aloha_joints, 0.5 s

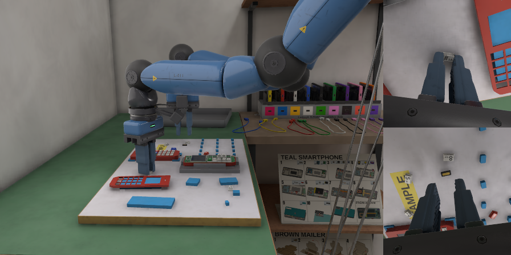R joints 1 15 92 0 -107 -93, 524 -222 67, 0 0 -100, -100 -4 0, 22. L joints -21 32 59 0 -91 -4, 587 22 33, 0 0 -100, 42 91 0, 12. Torso joints 731. Base. Camera 385 833 322, 11 -97 -22, -99 -10 -3
[-0.364, 0.561, 1.028, 0.002, -1.591, -0.068, 0.13, 0.015, 0.260, 1.604, 0.003, -1.862, -1.626, 0.24, 0.731, 0.000, 0.000, 0.000]

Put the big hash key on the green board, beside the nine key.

[-0.389, 0.507, 1.210, 0.002, -1.718, -0.284, 0.10, 0.016, 0.250, 1.552, 0.003, -1.799, -1.627, 0.24, 0.731, 0.000, 0.000, 0.000]
